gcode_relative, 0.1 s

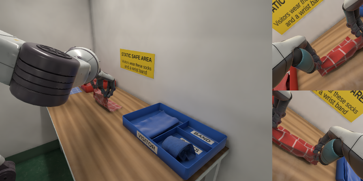R 654 -95 121, 0 0 -100, 100 7 0, 0, tips 22 49 153, 32 64 154, 7 62 155. L 656 95 123, 0 0 -100, -99 12 0, 0, tips 20 -51 153, 29 -62 155, 5 -62 155. Base. Camera 294 -886 477, 56 75 -36, 80 -59 1

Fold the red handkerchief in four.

T1 G91 G1 X-6.6 Y0.0 Z-5.9
T2 G91 G1 X-6.4 Y-0.3 Z-5.1 A0.0 B0.0 C0.0 S0.5
